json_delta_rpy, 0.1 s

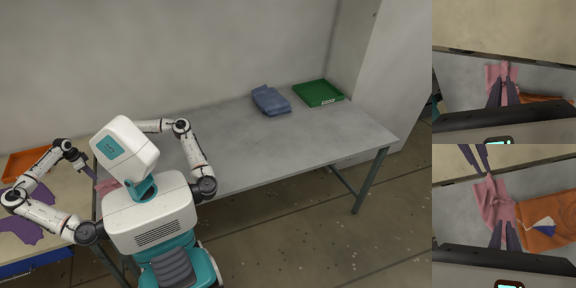R 499 69 914, 8 19 -98, 90 -45 -1, 11. L 493 236 903, 2 -19 -98, 98 18 -1, 12. Base. Camera -654 -53 1936, 70 -25 -67, -40 -91 -8

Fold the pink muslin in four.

{"right": {"position": {"x": -4.1, "y": -20.0, "z": 3.0}, "rotation": {"roll": -0.8, "pitch": 0.8, "yaw": -2.3}, "grip": 0.19}, "left": {"position": {"x": 5.0, "y": 1.4, "z": 4.5}, "rotation": {"roll": 1.5, "pitch": 0.5, "yaw": 1.9}, "grip": 0.18}}
